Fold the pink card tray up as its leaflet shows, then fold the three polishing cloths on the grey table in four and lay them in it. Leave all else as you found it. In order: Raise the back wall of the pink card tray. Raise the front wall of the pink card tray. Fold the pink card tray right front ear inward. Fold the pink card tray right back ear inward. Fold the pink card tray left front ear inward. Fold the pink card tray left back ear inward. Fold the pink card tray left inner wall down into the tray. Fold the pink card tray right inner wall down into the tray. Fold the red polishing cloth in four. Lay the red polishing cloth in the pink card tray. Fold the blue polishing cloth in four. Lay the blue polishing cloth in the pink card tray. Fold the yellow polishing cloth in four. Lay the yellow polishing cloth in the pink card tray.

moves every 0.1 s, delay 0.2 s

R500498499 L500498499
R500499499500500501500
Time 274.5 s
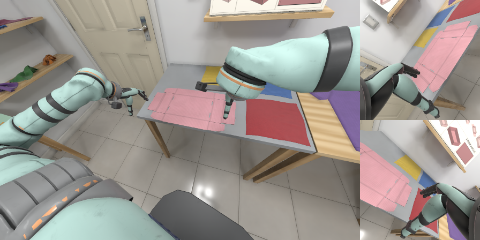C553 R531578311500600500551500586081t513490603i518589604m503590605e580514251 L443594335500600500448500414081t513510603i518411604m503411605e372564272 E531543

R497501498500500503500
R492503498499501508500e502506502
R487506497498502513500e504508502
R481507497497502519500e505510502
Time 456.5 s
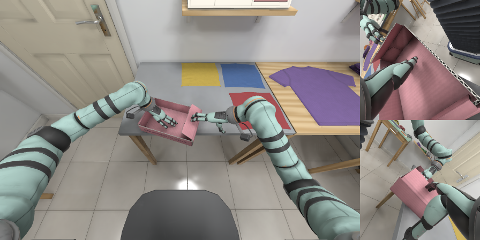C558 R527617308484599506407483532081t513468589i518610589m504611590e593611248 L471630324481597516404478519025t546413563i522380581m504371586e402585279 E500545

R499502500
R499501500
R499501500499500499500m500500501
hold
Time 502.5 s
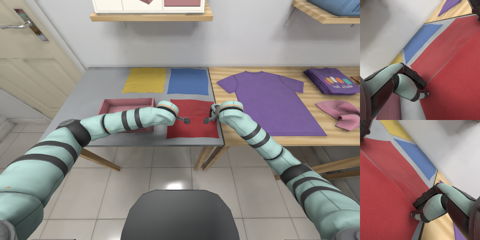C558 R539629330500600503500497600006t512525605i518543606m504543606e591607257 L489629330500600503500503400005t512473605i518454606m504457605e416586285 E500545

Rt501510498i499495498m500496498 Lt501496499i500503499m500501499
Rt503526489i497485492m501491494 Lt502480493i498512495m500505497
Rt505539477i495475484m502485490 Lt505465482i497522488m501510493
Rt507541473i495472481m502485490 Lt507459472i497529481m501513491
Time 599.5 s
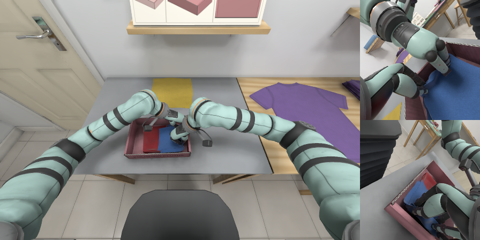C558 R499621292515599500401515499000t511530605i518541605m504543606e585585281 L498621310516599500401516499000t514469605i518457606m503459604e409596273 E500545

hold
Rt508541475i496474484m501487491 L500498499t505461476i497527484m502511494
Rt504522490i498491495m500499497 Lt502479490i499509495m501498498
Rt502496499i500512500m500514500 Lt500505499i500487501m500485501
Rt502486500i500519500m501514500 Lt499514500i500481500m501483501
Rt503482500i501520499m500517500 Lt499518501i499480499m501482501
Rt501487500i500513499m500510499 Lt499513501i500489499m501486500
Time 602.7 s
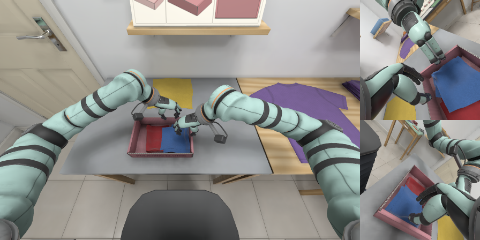C558 R505605295501600499402502522033t513517604i518562605m504562605e596579278 L487605314502600500403502476032t513483604i518438605m504438605e400582279 E500545

R503498500 L497498500500499500500
hold
hold
R500499501500501500500t500497500i500503500m500503500 L499498500500499500500t500503500i500497500m500497500
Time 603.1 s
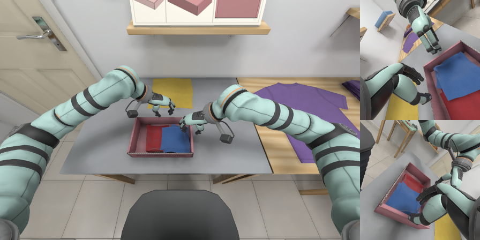C558 R508603296500600500404500528033t513517604i518562605m504562605e600579276 L482603316500600500405500470032t513483604i518438605m504438605e397580278 E500545

R501499503500502500500 L498498501500497500500t500504500m500496500
R502498506500505500500t500497500m500503500 L496499502500495500500i500497500
R502498510500508500500 L494499503500493500500
R503499514500510500500 L492499505500491500500
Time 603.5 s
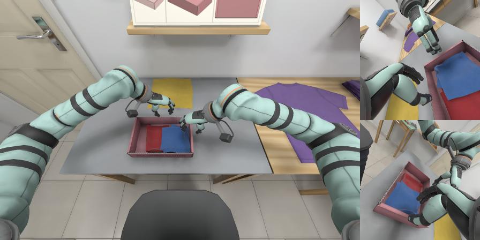C558 R509603297500600500405500531038t513514604i518565605m504565605e600578276 L481603317500600500406500467038t513486604i518436605m504435605e397579278 E500545

R503499517501513500500 L490499508500489500500
R504499520501515500500 L490499510500487500500
R504500522500515500500e495503502 L489500512501485501500
R504500523500516500500 L489500514501485501500
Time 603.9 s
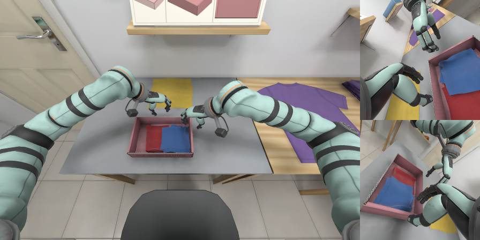C558 R510603304500600500412500547039t513514604i518565605m504566605e600578276 L478604320501600500412500453040t513487604i518435605m504434605e395579276 E500545

R504501524501516500500 L490500515500486500500
R503501525501516500500 L490500515500486500500
R503500525500516500500 L490500516501485500500
R503500525501516500500 L491500517501485500500
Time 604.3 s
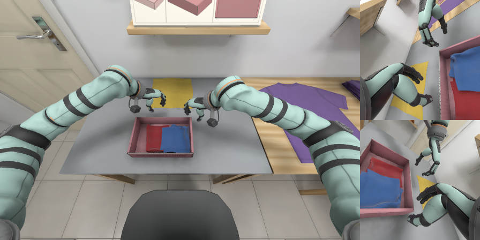C558 R512604315500600500425500567039t513513604i518565605m504566605e598578277 L473604327500600499424500434040t513487604i518435605m504434605e394578276 E500545

R502501525501516500500 L492501517500486500500
R502501526501515499500 L492501518500486500500
R503501527501514499500 L492501519501486500500
R502503528501514500500 L491502521501486501500
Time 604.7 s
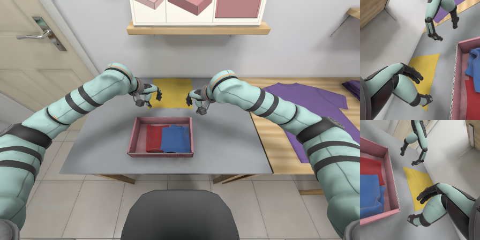C558 R513605327500600499444500583039t513513604i518565605m504566605e594578280 L469605335500600499441500419040t513487604i518435605m504434605e394578276 E500545

R500504531501513500500 L492504523501486501500e512505506
R498506533500512500500 L493506526501487500500
R497508534501512500500 L493508529500487500500
R497509534501512500500 L494509530500487500500
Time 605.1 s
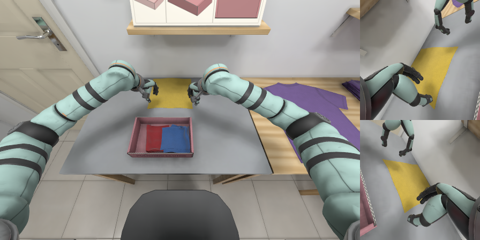C558 R514608341500600499462501592039t513513604i518565605m504566605e588577284 L465607345500600500459500409040t513487604i518435605m504434605e398578279 E500545

R497510533501512500500 L495510530501487500500
R496510531501512500500 L496511529501487501500
R496510529501511500500 L496511527501487501500
R497511525502510500500 L497511523501490500500
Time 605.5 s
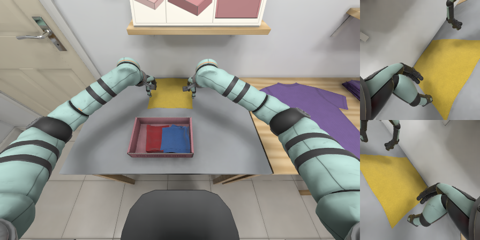C558 R512613356500600499480501598039t513513604i518565605m504566605e578577288 L463612359500600499478499402040t513487604i518435605m504434605e405579282 E500545

R498510522502508500500 L498511519501492500500
R498510520501506500500 L499511517501494500500
R498511519501504500500 L499511516502496500500
R499512516501503500500 L499510514502497501500
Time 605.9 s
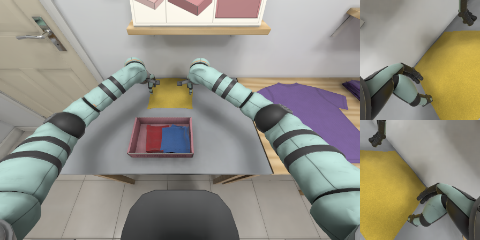C558 R511618368500600499494501600039t513513604i518565605m504566605e567577290 L461618369500600499493499400040t513487604i518435605m504434605e413580286 E500545

R499511513501503500500 L500510511501497501500
R499508510 L501508508500498500500
R499506506501502500500 L501506506501498500500
R499503503 L501503503
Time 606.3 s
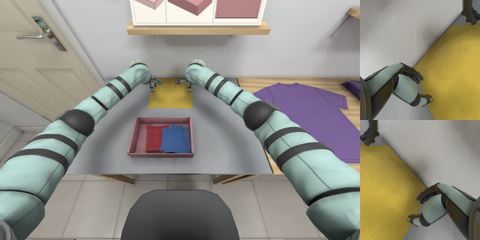C558 R511623375500600499499501600039t513513604i518565605m504566605e558575292 L461623375500600500498499400040t513487604i518435605m504434605e420579288 E500545

R500502501 L500501501
L500499499500500500500
hold
hold
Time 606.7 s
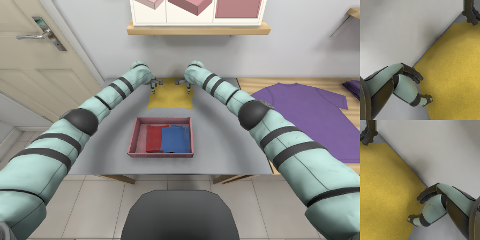C558 R511626377500600500500500600039t513513604i518565605m504566605e553574292 L461626377500600500499500400040t513487604i518435605m504434605e423579289 E500545

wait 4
R501497497
hold
L500497498
hold
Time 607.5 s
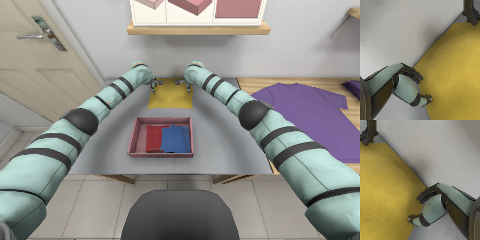C558 R511625377500600500500500600039t513513604i518565605m504566605e554575292 L461625377500600500499500400040t513487604i518435605m504434605e423579289 E500545

R501499498 L500499498
R501501498 L500501499
R501503499 L500503499
R501505499 L501505499
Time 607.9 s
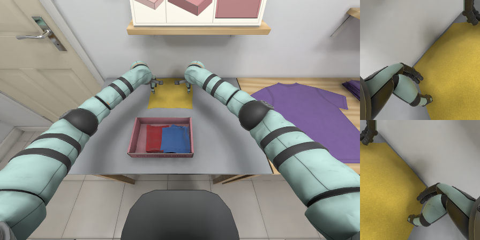C558 R511626377500600500500500600039t513513604i518565605m504566605e554575292 L461626377500600500499500400040t513487604i518435605m504434605e422579289 E500545

R501507498 L501507499
R501507498 L500507499
R501504499 L500504499
R501501498
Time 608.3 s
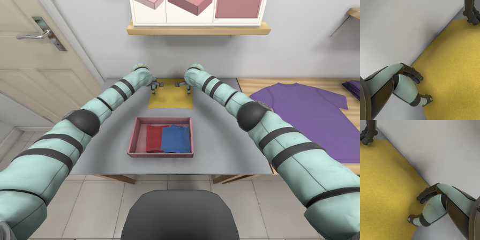C558 R511629377500600500500500600039t513513604i518565605m504566605e552575292 L461629377500600500499500400040t513487604i518435605m504434605e424580289 E500545

L500500499
Lm499500501
hold
Rt500503500i500498500m500498500 Lt500496500i500503500m500502500
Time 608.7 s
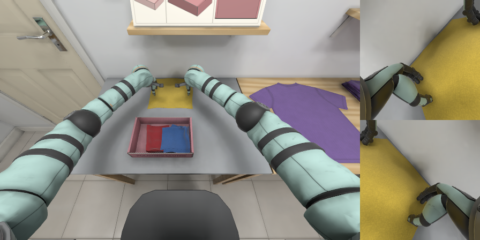C558 R511630378500600500500500600039t513513604i518565605m504565605e552576292 L461630378500600500499500400040t513487604i518435605m504435605e424581289 E500545

Rt500505500i500495500m500496500 Lt500495500i500505500m500505500
Lt500495500
Rt500505500i500495500m500496500 Lt500495500i500505500m500505500
Rt500504500i500495500m500496500 Lt500495500i500505500m500505500
Rt500504500m500496500 Li500505500
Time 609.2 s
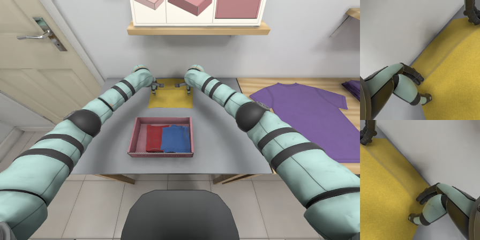C558 R511630378500600500500500600032t513517604i518561605m504562605e552576292 L461630378500600500499500400032t513484605i518439605m503439605e424581290 E500545

Rt500504500i500495500m500496500 Lt500495500i500505500m500504500
Rt500504500i500495500m500496500 Lt500495500i500505500m500504500
Rt500504500i500495500m500496500 Lt500495500i500505500m500504500
Rt500504500i500495500m500496501 Lt500495500i500505500m500504500
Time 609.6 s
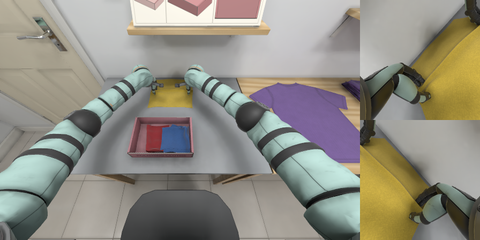C558 R511630378500600500500500600024t512520604i518556605m504557605e551576292 L461630378500600500499500400022t513480605i518445605m504444605e424581290 E500545

Rt500505500i500495500m500496501 Lt500495500i500505500m500504500
Rt500505500i500495500m500496500 Lt500494500i500506500m500504500
Rt500505500i500495500m500495500 Lt500494500i500506500m500504500
Rt500505500i500495500m500495500 Lt500494500i500506500m500504500
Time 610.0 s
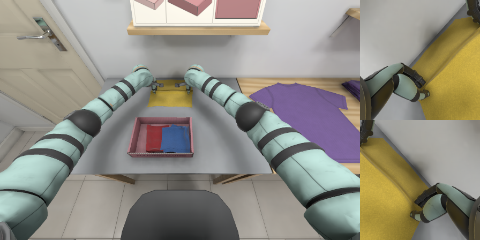C558 R511630378500600500500500600015t512524605i518550605m504552605e551576292 L461630378500600500499500400012t513474605i518451606m504449605e424581290 E500545

Rt500505500i500494500m500495500 Lt500494499i500506499m500504500
Rt500506500i500494500m500495500 Lt500494499i500507498m500505500
Rt500506500i500493499m500495500 Lt500494499m500505500
Rt500502499i500493498m500495500 Lt500499500i499501500m500505500
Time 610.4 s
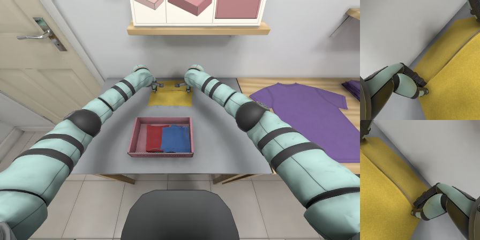C558 R511630378500600500500500600005t512528605i518545606m504546605e551576292 L461630378500600500499500400001t513469605i518456606m504454605e424581290 E500545

R501502499t500502499m500494499 Lm500505500
Rt500504498i499498499m500496499 Lt500497499i499502499m500502499
Rt502522493i498489495m500495497 Lt502480492i499513494m500505496
Rt505537482i497480488m501490493 L500501498t504465481i498523487m501510493
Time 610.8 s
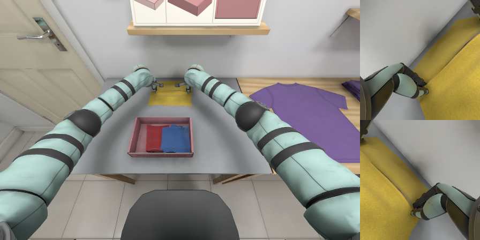C558 R511629378499600500500500600002t512527605i519541605m504542606e551575292 L461629378500600500499500400000t513470605i518456606m503459606e424581290 E500545

Rt507546470i496474482m501486490 Lt507457471i496530482m501514491
Rt507543471m502488492
Ri496473482m502489493 Li496530481
Rt508541472
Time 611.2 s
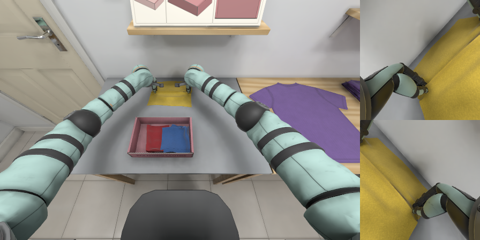C558 R511629378499600500500500600000t512533604i518539604m503539603e551576292 L461629378500600500499500400000t514467604i518456606m504459604e424581290 E500545

Li496531480
hold
Rt508541472m501488493
hold
hold
Ri496473481
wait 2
Rm501487492
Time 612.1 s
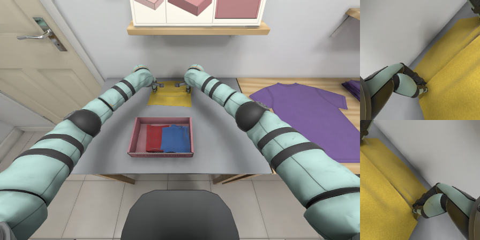C558 R511629378499600500500500600000t512533604i518539604m504539604e551575292 L461629378500600500499500400000t514466604i518456606m504459604e424581290 E500545

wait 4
R501501498 L499500499
R501500498 L499499499
R502499498 L499497499
R502497498t508541472 L499495498
R502494498 L500493498
R502490497 L500489498
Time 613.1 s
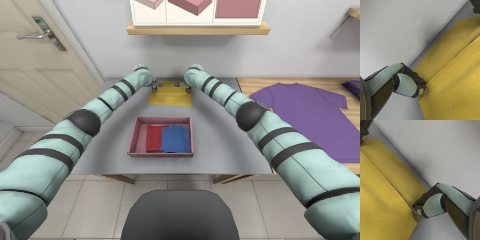C558 R511629377499600500500500600000t512534604i518538604m503539604e552575292 L461629378500600500499500400000t514466604i518456606m504459604e424581289 E500545

R502488496 L500487497
R501486496 L500486496
R501484495 L500485496
R502482494 L499482494
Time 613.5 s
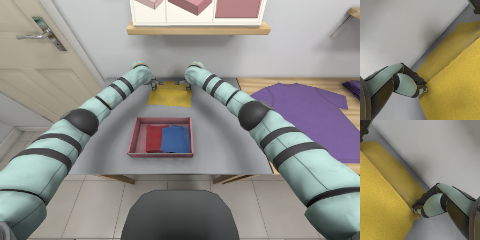C558 R511625377499600500500500600000t511535604i518538604m503539604e553575292 L461625377500600500499500400000t514466604i519455606m504459604e423580289 E500545

R502480492 L499480492
R501479490t508540472 L500479490
R501479489 L500479489
R502480488 L500480489
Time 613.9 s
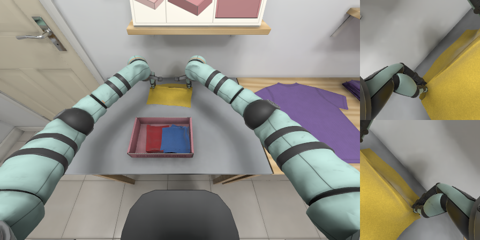C558 R511618374499600500500500600000t511535604i518538604m503539604e557574292 L461618375500600500499500400000t514466604i519455606m504459604e420578289 E500545

R502480487e510495502 L500480487
R503481485 L501480486e491494500
R504481484 L503481485
R507482484 L505482484
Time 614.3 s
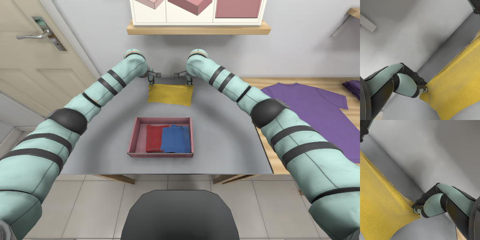C558 R511610370499600500500500600000t511535604i518538604m503539604e563573292 L461609370500600500499500400000t514466604i519455606m504459604e416577288 E500545

R510483483 L508483483
R516483481 L515483481
R523483479 L521483479
R529486480 L527486480
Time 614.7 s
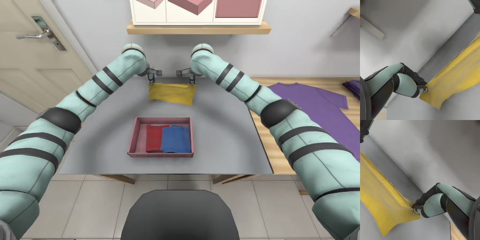C558 R514602363499600501500499600000t511535604i518538604m503539604e570573291 L464602363500600501499501400000t514466604i519455606m504459604e412575288 E500545

R532490483 L531489483
R535494488 L534493487
R537496492 L535496491
R539497494i496474482 L537497494
